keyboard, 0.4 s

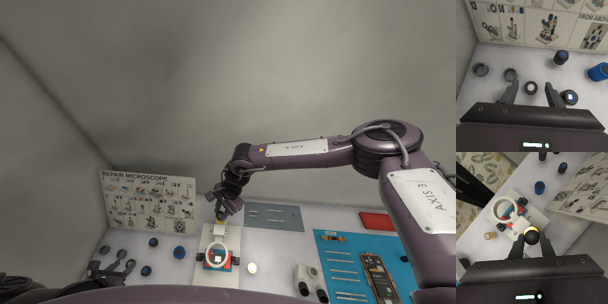R -27 621 251, -28 94 -22, -64 -1 77, 31. L -406 780 112, 5 77 64, 100 0 -9, 55. Base. Head 5 48. Camera 838, 0 74 67, 100 0 0

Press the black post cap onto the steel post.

R> f3 w1 x31
